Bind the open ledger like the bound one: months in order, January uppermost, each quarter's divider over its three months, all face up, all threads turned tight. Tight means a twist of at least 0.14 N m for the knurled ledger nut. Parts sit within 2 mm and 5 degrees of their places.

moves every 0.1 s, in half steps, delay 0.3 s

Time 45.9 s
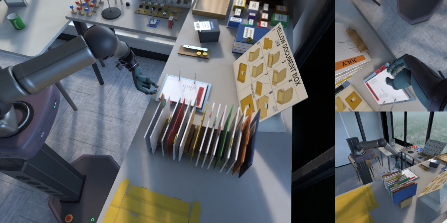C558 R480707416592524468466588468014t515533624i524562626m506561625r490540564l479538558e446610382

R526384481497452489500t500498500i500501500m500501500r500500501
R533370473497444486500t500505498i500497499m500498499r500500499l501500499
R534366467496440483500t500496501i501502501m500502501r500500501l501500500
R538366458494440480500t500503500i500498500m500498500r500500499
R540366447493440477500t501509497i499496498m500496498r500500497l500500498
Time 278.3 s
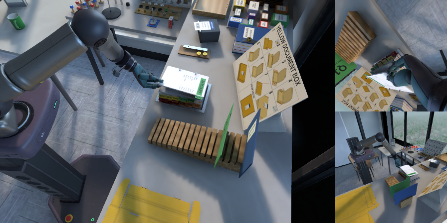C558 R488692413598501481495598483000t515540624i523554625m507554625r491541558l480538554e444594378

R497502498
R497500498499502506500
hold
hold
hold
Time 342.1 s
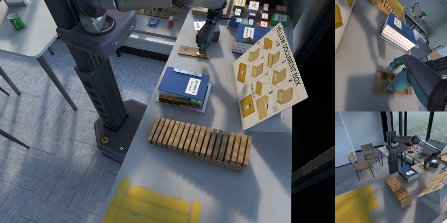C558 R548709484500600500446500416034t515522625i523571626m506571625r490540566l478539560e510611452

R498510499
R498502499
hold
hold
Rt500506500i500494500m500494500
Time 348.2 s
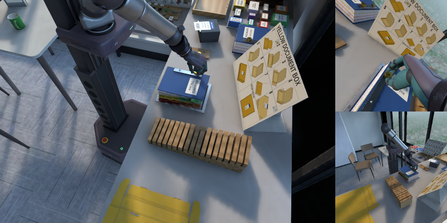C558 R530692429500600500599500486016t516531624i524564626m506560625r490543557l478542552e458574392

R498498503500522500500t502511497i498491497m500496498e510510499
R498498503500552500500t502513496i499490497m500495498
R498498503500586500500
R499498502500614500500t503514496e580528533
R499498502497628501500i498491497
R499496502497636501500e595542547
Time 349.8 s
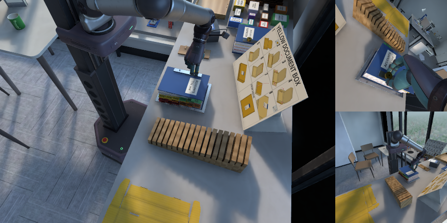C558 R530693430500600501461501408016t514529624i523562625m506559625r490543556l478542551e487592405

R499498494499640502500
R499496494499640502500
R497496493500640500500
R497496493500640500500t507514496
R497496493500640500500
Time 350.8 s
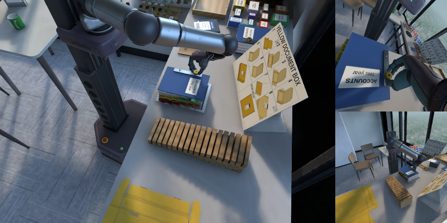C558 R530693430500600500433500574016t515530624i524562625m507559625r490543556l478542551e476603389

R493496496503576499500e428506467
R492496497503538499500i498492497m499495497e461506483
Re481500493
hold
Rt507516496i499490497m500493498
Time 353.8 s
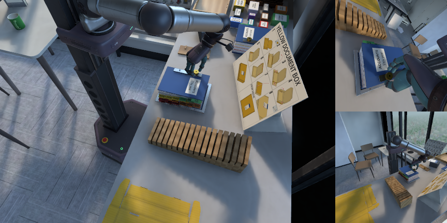C558 R530693430500600501421501439030t515524624i524569626m506569625r490540566l479539560e488601401

R497496501500350500500
R496498500500350500500e421446456
R494498501500350500500
R493498503500350500500e394456446
R494498501501350498500
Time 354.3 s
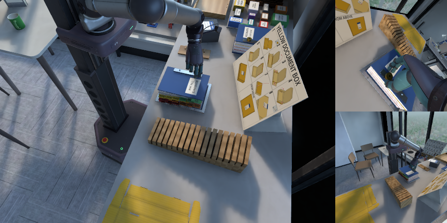C558 R530693429500600501513501401030t515524624i524569626m506569625r490540566l479539560e481590399

R494498501501358498500
R493496500499396497500
hold
R497498501501476498500
hold
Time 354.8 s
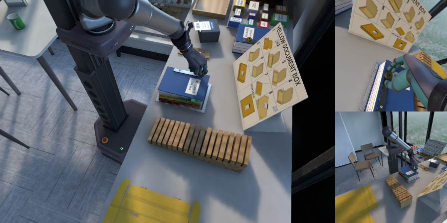C558 R530693429499600500592501461030t515524624i524569626m506569625r490540566l479539560e461580390

hold
R498498499
hold
Rt500505500i500494500m500495500
R500500500
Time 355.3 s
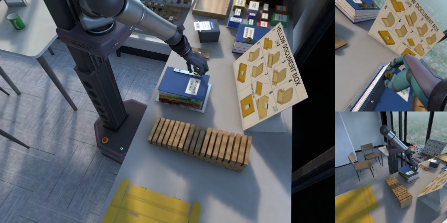C558 R530693430499600500599501486030t515524624i524569626m506569625r490540566l479539560e457578389

R502500501501504498500t500505500i500494500m500495500e500512493
R500500500501518498500t500505500i500499500m500495500e507516493
R499500502501540498500t500500499i499498500m500499500
R499498502500576500500t501512496i499493497m500495497r500501499l500500499e550528510
R499500502500610500500t503523492i498487496m500491495r500500497l501500497
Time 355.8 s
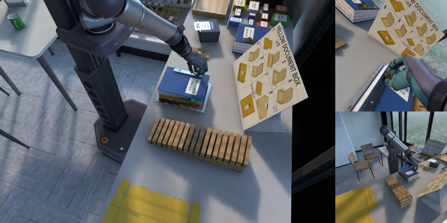C558 R530693429500600500599500484020t515529625i524564626m506564625r490540566l479539560e457578388

R499498502499634502500t504528490i498486495m499489495
R499498502497644501500t505529489r500500497l501500497e608546553
R499498502497648501500t506529489i498487495r500500497
R499496502497650501500t507527490i498488496m500492497r500500497l500500498e590560549
R500496500499652502500t508525491i498490496m501493497r500500497l500500498
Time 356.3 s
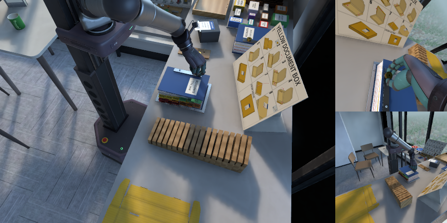C558 R530693429500600502571501429015t513530624i524561625m506560624r490540563l479539557e466583391

R500498500499652502500t508522492i498491497m501494497r500500497l500501498
R500498500498652503500t508520494i498492498m500494498l500501498
R498498499498650503500t508518494i498493498m499495498r499501498l500501498e539546524
R499498497499652502500t508517495l500501498e526532516
R499498497499652502500t507516495m500496498
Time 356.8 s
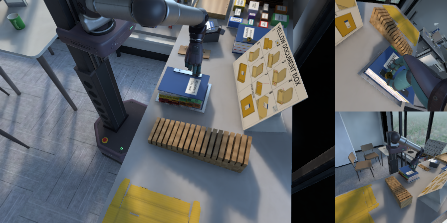C558 R530693430501600501485501401015t512530624i524560625m506560624r491540559l479540554e484594399

R499498497499652502500r500501499l500501499
R500498496500652500500
R499498494500652500500t505518494i499491497m500495498r500502499
R499498494500652500500t505520494i499490497e444532435
R497498493502652501500i499489497m500494498
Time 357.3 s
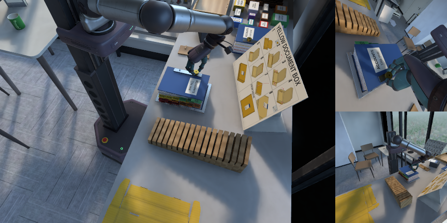C558 R530693430500600500404500473016t515530624i523562626m506560624r490541557l478542551e488602402

R497498493502652501500t505520493i498489496
R496498495502654501500t505520494
R496498495502654501500t505519494i498490497m500495498e383494423
R496498495502654501500e375494428
R496498495502646501500t506518494i499491497e373498435
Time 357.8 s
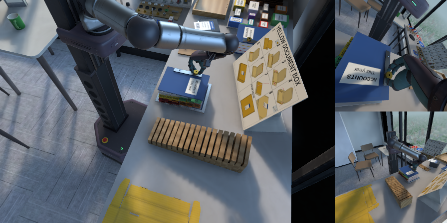C558 R530693430500600500428500569016t514530624i524562625m506560624r490543556l478542551e478606390

R495496497503606499500t506517495
R494496499503562499500t506516495m500495498
hold
hold
hold
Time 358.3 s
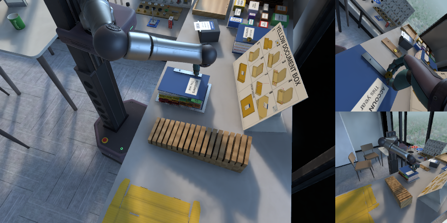C558 R530693430500600500512500599016t514531624i524562626m506561625r490543556l478542551e456605377

hold
R497498501
hold
hold
hold
R496498500500498500500t505514496i498491497
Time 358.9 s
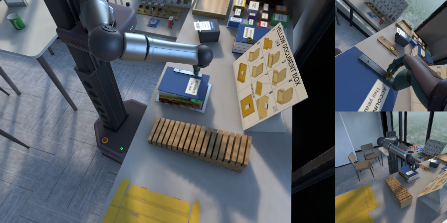C558 R531693430500600501519499598016t514531624i524562626m506561625r490543556l478542551e453605376

R494498499498494499500t502506498i499496499m500498499
R494498499498482499500t500499500i500501500m500501500
R494498499498462499500t500497500i500503500m500503500
R496500500500424500500t500496500i500504500m500505500
R498500499500390500500t501494500i500506500m500506500r500500503l500499503
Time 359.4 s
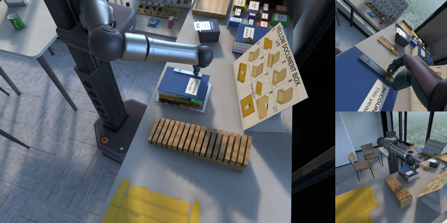C558 R531693430500600501518499598016t514530624i524563626m506561625r490543556l478542551e453605376

R500500500500366500500t501497500i500504500m500506500r500499504
R502498501500356500500m500503500r500498507l501498506
R499498502500352500500l500499503
R499498502500350500500m500499500r500501503l500500503
R499498502500348500500r500500502l500500502
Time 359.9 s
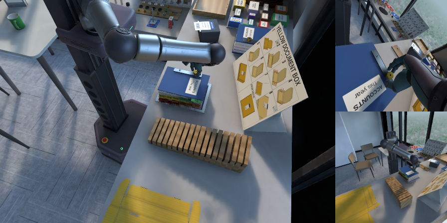C558 R530693429500600500475500597028t515525624i524569626m506568625r490542558l478541553e464610380

R500496500499348502500r500500502
R500496500499350502500e558454569
R500496500497350501500r500499501l501500501
R498496499498350499500
R498498499498348499500
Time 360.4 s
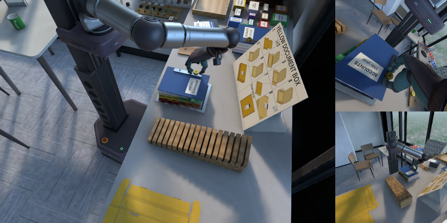C558 R530693430501600501402501518030t515524624i524569626m506569625r490541565l478540558e483610394

R498498499500348500500l500499501
R497498501499350502500
R497498501499350502500e467444489
R497498501498350499500
R496498500498350499500e436446463
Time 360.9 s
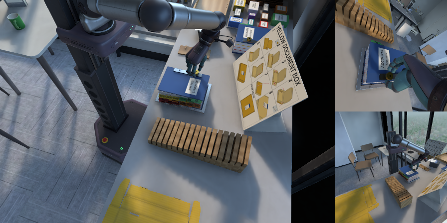C558 R530693429501600501435501424030t515524624i524569626m506569625r490540566l479539559e488599402

R496496502500350500500
R495496504500350500500
R494498501501350498500e394450446
R494498501501350498500e389458448
R493498500501358498500
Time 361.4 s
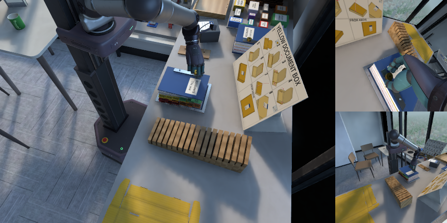C558 R531693429500600500533501406030t515524624i524569626m506569625r490540566l479539560e478587397

R493496500499396497500
R494498499499440497500
hold
hold
R500498500
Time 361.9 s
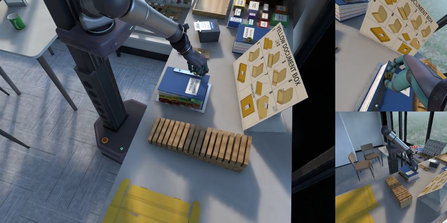C558 R530693430499600500597501475030t515524624i524569626m506569625r490540566l479539560e459578389

hold
Rt500504501i500494500m500496501
R499498502502502501500
R499498502502506501500t500504500i500494500m500495500
R499498502500520500500t500506500i500496500m500494500e508512495
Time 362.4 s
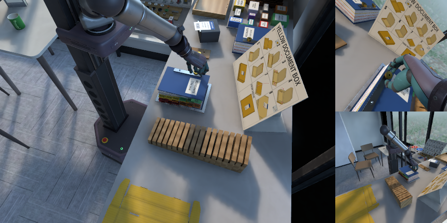C558 R530693429500600500599500486029t515525624i524569626m506569625r490540566l479539560e457578389

R499498502500538500500t501510497i499495498m500495498l500500499
R499500502500576500500t502521493i498490496m500492496r500500497l501500497
R499500502500610500500t504527489i498487495m500490494
R499498502500634500500t504524491i498489496m500492496r500500497l501501497e599542542
R500498500497644501500i498488496m499491496r500500497l501501497
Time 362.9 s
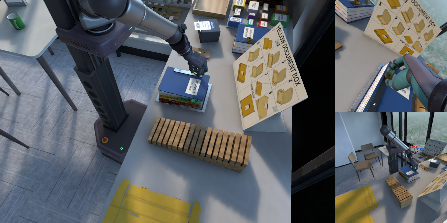C558 R530693430500600501596501473018t514529625i524562625m506562625r490540566l479539559e458579389

R500496500497650501500t505524492m499491497r500500497e600554550
R500496500496650502500i498489497m499492497r500500497l500500498
R497496501498652503500
R497498501498652503500t506522493i499492497m500494497r500501497l500500498e562562533
R497498501499652502500t506519494i499493497m500495498l500501498
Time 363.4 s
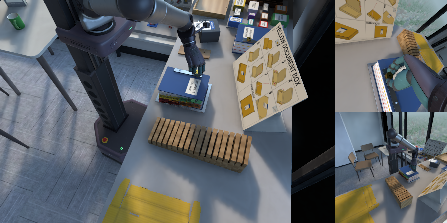C558 R530693430500600502536501407016t513530624i524560625m506560624r490540560l479540555e475586395

R497498501499652502500t506517495i499493498
R498498499499652502500m500495498r499501499l500501499
R498498499499652502500l500501499e507556488
R499498497499652502500i498491497r500501499
R499498497501652503500
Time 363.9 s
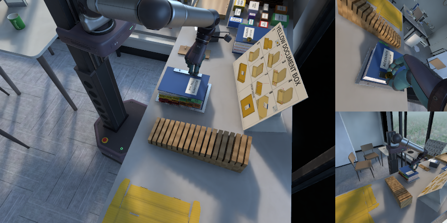C558 R530693430501600501438501422016t514530624i524562625m506561625r490541557l479541552e487598402

R499498497502652501500
R498498496502652501500r499502499
R498498496502652501500
R497498498502652501500t504518495i499490497
R497498498502654501500
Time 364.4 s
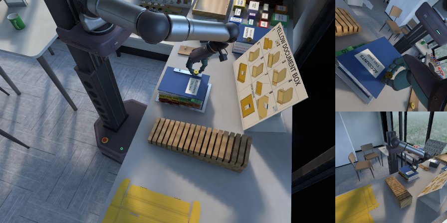C558 R530693430501600500401500514016t515530624i523562625m506561625r490542556l478541551e486607397

R497496498502654501500
R497498498502654501500e376492430
R497498498502646501500e377490440
R497496498503606499500t504516495i498491497m500496498
R496496500503562499500
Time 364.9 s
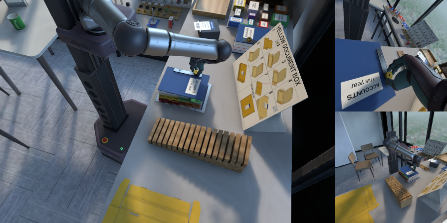C558 R530693430500600499463501593016t515530624i524562625m506561624r489543556l478541551e469607383

Rt505515495
Ri499491497
Rt505516495
Rt505518494i499490496m500494498
R497498501t505519494
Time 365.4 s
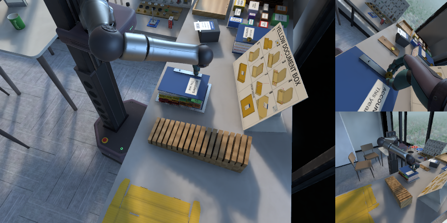C558 R530693430500600500518500598016t514530624i523562625m506562625r489543556l478541551e453605376

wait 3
R497498501500498500500t505516495i498491497m500495498
R497498501500496500500t502507498i499496499m500498499
R497498501500482500500t500499500i500501500m500501500
R497498501500462500500t500497500i500503500m500503500
R497498501499424497500t500496500i500505500m500505500
R497500501499390497500t500495500i500505500m500506500r500498504l500500502
